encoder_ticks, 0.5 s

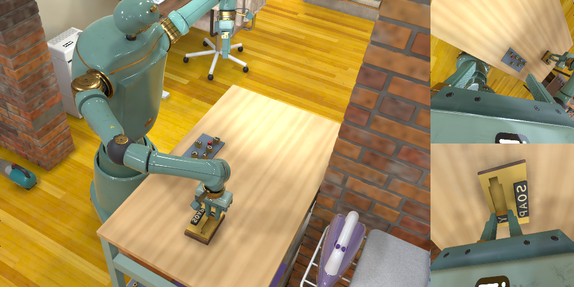R joints 101 36 -90 56 -124 106 -106, 651 -326 46, 1 1 -100, -100 -4 -1, 23. L joints 150 57 -97 119 156 -101 119, 411 185 310, 22 -31 -92, 35 -86 37, 110. Torso joints 239. Base. Camera 1021 -1074 1185, -32 64 -70, 87 49 4
3199,2452,1020,2684,637,3259,845,23,3751,2698,941,3397,3821,904,3402,110,239,0,0,2048

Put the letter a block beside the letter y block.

3203,2452,1019,2685,638,3263,845,38,3751,2698,941,3398,3821,903,3402,110,239,0,0,2048
